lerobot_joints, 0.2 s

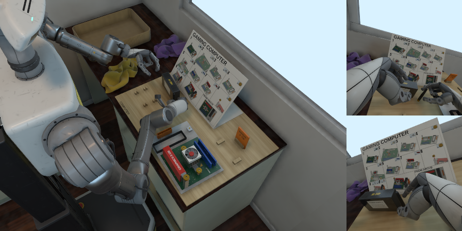R joints 11 -2 -48 78 -27 -32 104, 573 157 78, 21 76 -61, 96 -27 0, 17, tips 15 27 134, 17 74 136, 7 47 80, -11 43 71. L joints 7 71 -48 110 1 -4 119, 534 298 184, 12 -76 -64, -99 -16 0, 33, tips 15 -26 134, 25 -75 135, 7 -75 135, -11 -43 71. Torso joints 886. Base. Camera 81 -602 1133, 33 51 -79, 84 -53 0
{"right_j1.pos": 11.4, "right_j2.pos": -2.2, "right_j3.pos": -47.6, "right_j4.pos": 78.5, "right_j5.pos": -26.7, "right_j6.pos": -32.3, "right_j7.pos": 104.0, "right_grip.pos": 17, "right_thumb_x.pos": 14.7, "right_thumb_y.pos": 27.4, "right_thumb_z.pos": 134.4, "right_index_x.pos": 16.5, "right_index_y.pos": 74.2, "right_index_z.pos": 135.9, "right_middle_x.pos": 7.1, "right_middle_y.pos": 47.5, "right_middle_z.pos": 80.1, "right_ring_x.pos": -10.7, "right_ring_y.pos": 43.0, "right_ring_z.pos": 71.2, "left_j1.pos": 6.6, "left_j2.pos": 70.9, "left_j3.pos": -47.5, "left_j4.pos": 109.7, "left_j5.pos": 1.0, "left_j6.pos": -4.2, "left_j7.pos": 118.5, "left_grip.pos": 31, "left_thumb_x.pos": 14.5, "left_thumb_y.pos": -26.0, "left_thumb_z.pos": 134.4, "left_index_x.pos": 25.3, "left_index_y.pos": -74.9, "left_index_z.pos": 135.5, "left_middle_x.pos": 6.6, "left_middle_y.pos": -74.6, "left_middle_z.pos": 134.9, "left_ring_x.pos": -10.8, "left_ring_y.pos": -43.4, "left_ring_z.pos": 71.3, "t1.pos": 885.6, "forward.pos": 0.0, "left.pos": 0.0, "turn_left.pos": 0.0}

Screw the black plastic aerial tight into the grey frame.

{"right_j1.pos": 11.4, "right_j2.pos": -2.2, "right_j3.pos": -47.6, "right_j4.pos": 78.5, "right_j5.pos": -26.7, "right_j6.pos": -32.3, "right_j7.pos": 104.0, "right_grip.pos": 8, "right_thumb_x.pos": 15.7, "right_thumb_y.pos": 33.3, "right_thumb_z.pos": 134.4, "right_index_x.pos": 16.5, "right_index_y.pos": 67.0, "right_index_z.pos": 135.9, "right_middle_x.pos": 7.1, "right_middle_y.pos": 47.6, "right_middle_z.pos": 80.2, "right_ring_x.pos": -10.8, "right_ring_y.pos": 43.0, "right_ring_z.pos": 71.8, "left_j1.pos": 6.6, "left_j2.pos": 70.9, "left_j3.pos": -47.5, "left_j4.pos": 109.7, "left_j5.pos": 1.0, "left_j6.pos": -4.1, "left_j7.pos": 118.5, "left_grip.pos": 31, "left_thumb_x.pos": 14.4, "left_thumb_y.pos": -26.2, "left_thumb_z.pos": 134.4, "left_index_x.pos": 25.1, "left_index_y.pos": -74.5, "left_index_z.pos": 135.5, "left_middle_x.pos": 6.6, "left_middle_y.pos": -74.6, "left_middle_z.pos": 134.9, "left_ring_x.pos": -10.8, "left_ring_y.pos": -43.4, "left_ring_z.pos": 71.4, "t1.pos": 885.6, "forward.pos": 0.0, "left.pos": 0.0, "turn_left.pos": 0.0}
